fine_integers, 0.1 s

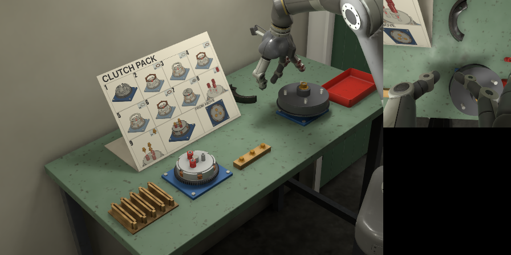R 538 -276 138, 20 -6 -98, -36 -93 -1, 28, tips 0 -27 176, 30 125 157, 0 24 178, -30 125 157. Base. Camera 56 1055 897, 42 -72 -55, -88 -46 -7
53762,-27625,13799,30452,-5625,3235,2793,0,-2681,17619,3034,12451,15722,0,2442,17847,-3034,12459,15714,0,0,0

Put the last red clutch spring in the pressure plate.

52411,-32744,13587,30285,-5848,3144,2829,0,-2667,17623,3034,12449,15736,0,2454,17842,-3034,12453,15726,-23,0,-2
